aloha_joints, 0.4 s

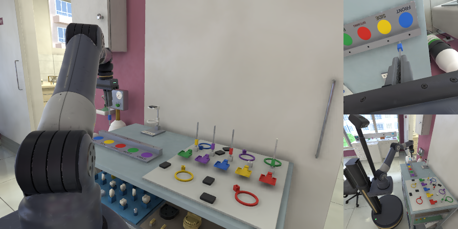R joints -43 54 36 -4 86 43, 528 423 185, 10 0 -99, -2 100 -1, 4. Torso joints 492. Base. Camera -121 -366 383, 81 53 -24, 55 -83 4
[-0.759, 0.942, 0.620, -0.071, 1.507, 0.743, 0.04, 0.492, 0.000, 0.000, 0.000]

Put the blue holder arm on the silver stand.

[-0.803, 1.033, 0.530, -0.072, 1.507, 0.787, 0.00, 0.492, 0.000, 0.000, 0.000]
